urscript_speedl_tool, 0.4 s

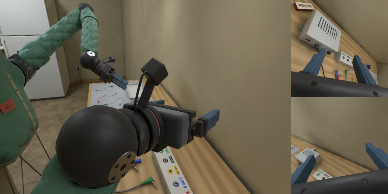R 79 181 314, 63 21 75, 77 -14 -62, 110. L -99 323 795, 82 52 -25, 18 -64 -74, 60. Camera 570, 0 44 90, 100 0 0

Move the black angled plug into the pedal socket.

speedl(in_tool([0.084, 0.014, -0.019, 0.00, 0.00, 0.00]), a=5) # right
rq_move(0) # right
speedl(in_tool([0.050, 0.056, -0.044, 0.00, 0.00, 0.00]), a=5) # left
rq_move(115) # left
